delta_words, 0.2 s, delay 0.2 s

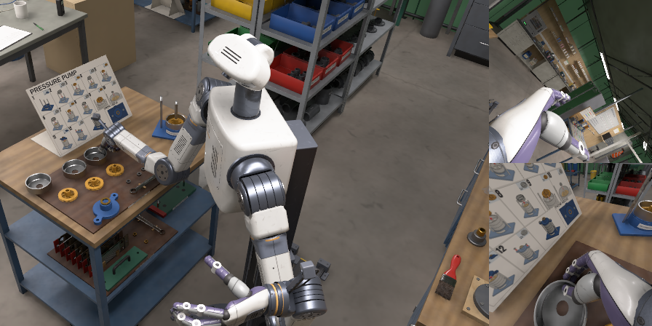R -464 1293 1582, -58 81 3, 33 20 92, 8, tips 15 35 124, 24 58 125, 6 59 125, -10 40 66, -22 39 60. L -11 732 529, -90 -16 40, 41 -3 91, 96, tips 15 12 123, 21 -106 124, 4 -106 125, -13 -107 122, -28 -104 102. Base. Camera 1324, 7 63 77, 99 -11 0

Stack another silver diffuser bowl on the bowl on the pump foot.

R right 0 tipaway 0 close 8t499506500i500492500m500494500r500500500l501500500 L right 0 B500500500
